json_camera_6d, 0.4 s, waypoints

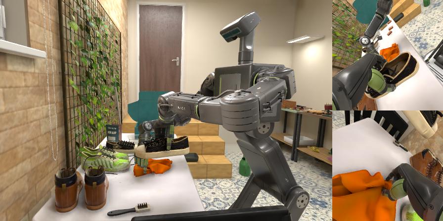R -106 304 1059, -2 99 13, -2 13 -99, 15, tips 15 26 124, 15 68 125, 6 43 73, -10 41 64, -21 39 59. L 5 147 886, -1 99 13, 16 13 -98, 61, tips 14 -8 124, 21 -83 125, 4 -85 125, -12 -85 121, -28 -88 110. Base. Camera 467, 2 -99 -13
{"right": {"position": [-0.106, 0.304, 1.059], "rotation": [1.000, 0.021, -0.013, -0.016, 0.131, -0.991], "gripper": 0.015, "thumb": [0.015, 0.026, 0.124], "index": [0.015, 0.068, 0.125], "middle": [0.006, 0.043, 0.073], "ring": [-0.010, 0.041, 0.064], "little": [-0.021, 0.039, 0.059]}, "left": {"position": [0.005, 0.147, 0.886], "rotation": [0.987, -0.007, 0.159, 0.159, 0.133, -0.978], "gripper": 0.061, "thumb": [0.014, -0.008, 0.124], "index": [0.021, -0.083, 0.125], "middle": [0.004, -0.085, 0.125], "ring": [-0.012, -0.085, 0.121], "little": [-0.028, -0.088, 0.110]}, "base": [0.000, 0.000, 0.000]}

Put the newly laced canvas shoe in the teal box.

{"right": {"position": [-0.091, 0.230, 1.068], "rotation": [0.996, 0.022, -0.084, -0.086, 0.125, -0.988], "gripper": 0.014, "thumb": [0.015, 0.026, 0.124], "index": [0.015, 0.068, 0.125], "middle": [0.006, 0.043, 0.075], "ring": [-0.010, 0.040, 0.066], "little": [-0.021, 0.039, 0.059]}, "left": {"position": [-0.035, 0.148, 0.852], "rotation": [0.900, -0.039, 0.434, 0.435, 0.127, -0.891], "gripper": 0.046, "thumb": [0.015, -0.038, 0.119], "index": [0.020, -0.066, 0.123], "middle": [0.004, -0.075, 0.123], "ring": [-0.012, -0.080, 0.122], "little": [-0.028, -0.089, 0.110]}, "base": [0.000, 0.000, 0.000]}
